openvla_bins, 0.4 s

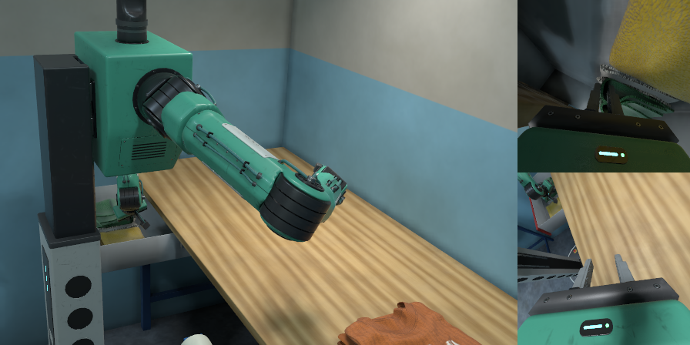R 87 133 1539, -35 49 80, 94 18 30, 42. L -470 160 2162, -18 35 92, -86 40 -32, 14. Base. Camera 1696, 6 -93 -37

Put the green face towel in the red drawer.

128 128 128 128 128 128 98 131 129 121 128 128 128 32 128 128 128
